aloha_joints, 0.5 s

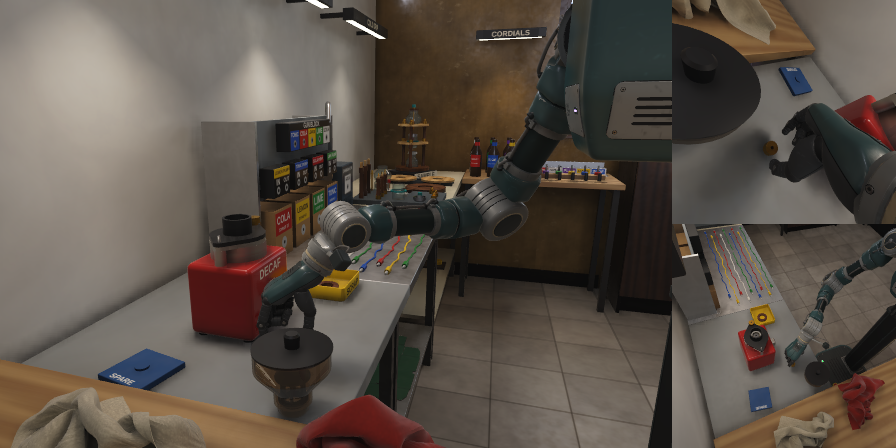R joints 22 24 -47 95 18 -58 23, 518 -16 769, 0 0 -100, 91 42 1, 29, tips 15 16 124, 15 77 125, 6 43 74, -10 40 66, -22 39 60. Torso joints 753. Base. Camera 183 675 1167, 32 -92 -25, -94 -33 -1
[0.382, 0.417, -0.818, 1.655, 0.317, -1.012, 0.402, 0.30, 0.015, 0.016, 0.124, 0.015, 0.077, 0.125, 0.006, 0.043, 0.074, -0.010, 0.040, 0.066, -0.022, 0.039, 0.060, 0.753, 0.000, 0.000, 0.000]

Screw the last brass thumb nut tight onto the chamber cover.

[0.363, 0.388, -0.830, 1.559, 0.290, -0.923, 0.392, 0.20, 0.015, 0.023, 0.124, 0.015, 0.069, 0.125, 0.006, 0.043, 0.074, -0.010, 0.040, 0.066, -0.021, 0.039, 0.059, 0.753, 0.000, 0.000, 0.000]
